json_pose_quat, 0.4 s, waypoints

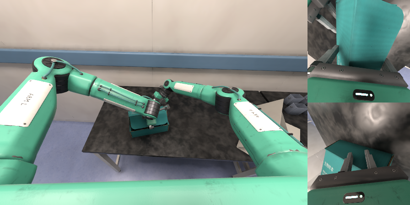R 660 -8 62, -31 59 -75, 14 -75 -65, 35. L 528 15 127, 39 7 -92, -91 -15 -39, 110. Base. Head -1 49. Camera 135 -2 726, 66 -2 -75, -3 -100 0
{"right": {"position": [0.660, -0.008, 0.062], "rotation": [0.333, -0.927, -0.121, 0.122], "gripper": 0.035}, "left": {"position": [0.528, 0.015, 0.127], "rotation": [0.155, -0.748, 0.632, -0.128], "gripper": 0.110}, "base": [0.000, 0.000, 0.000], "head": [-0.026, 0.851]}

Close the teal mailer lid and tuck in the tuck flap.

{"left": {"position": [0.554, 0.019, 0.120], "rotation": [0.106, -0.757, 0.639, -0.089]}}
